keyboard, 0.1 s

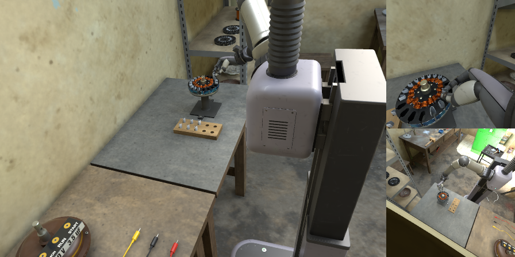R 33 619 1186, -69 62 -37, -45 2 89, 0, tips 13 30 104, 13 48 105, 6 38 53, -9 35 47. Base. Camera 1586, -7 61 79, 99 11 0

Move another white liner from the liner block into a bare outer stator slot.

> f1 x1
